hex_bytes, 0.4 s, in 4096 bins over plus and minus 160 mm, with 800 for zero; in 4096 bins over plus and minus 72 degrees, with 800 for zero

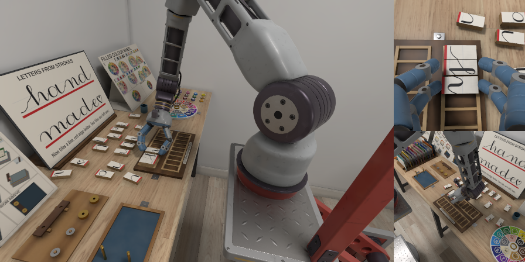R -120 474 593, -13 79 -59, -99 -5 15, 53, tips 18 -34 146, 18 35 147, -18 35 147, -18 -34 146. Base. Camera 521, 5 54 84, 100 -9 0

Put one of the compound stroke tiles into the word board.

7EB81D83D82D8038247B98007BB7FF8008467FF80086B7F98007887F9800800800
